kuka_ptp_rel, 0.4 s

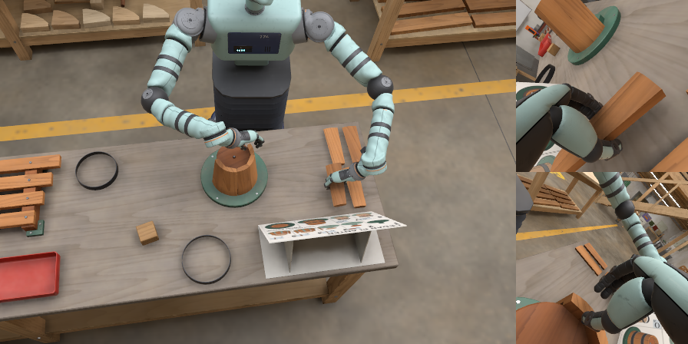R joints 78 39 -45 84 140 -96 -21, 492 -19 1025, -6 14 -99, -29 94 16, 29, tips 12 18 104, 17 60 105, 3 60 105. L joints 61 59 -51 66 137 -86 -49, 562 297 860, -1 2 -100, -11 99 2, 30, tips 13 -19 104, 18 -61 105, 3 -61 105. Torso joints 226. Base. Camera 1271 -78 2381, -45 5 -89, 3 100 4

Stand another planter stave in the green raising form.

R: PTP_REL {A1 1.77, A2 1.53, A3 -2.59, A4 3.57, A5 -6.14, A6 5.81, A7 10.94}
L: PTP_REL {A1 -0.80, A2 5.41, A3 3.16, A4 12.28, A5 -0.25, A6 2.45, A7 1.88}
L: GRIP(15.3)
